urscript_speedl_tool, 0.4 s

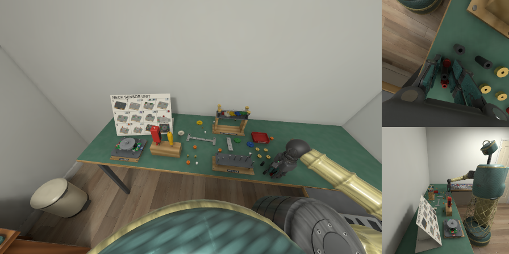R 484 701 346, 0 100 -1, -6 1 100, 29. Base. Head -24 44. Camera 724, 0 69 72, 100 0 0

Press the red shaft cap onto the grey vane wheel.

speedl(in_tool([0.002, 0.002, 0.002, 0.00, 0.00, 0.00]), a=5)
rq_move(255)
set_base([0.000, 0.000, 0.000])
set_head([0.00, 0.00])
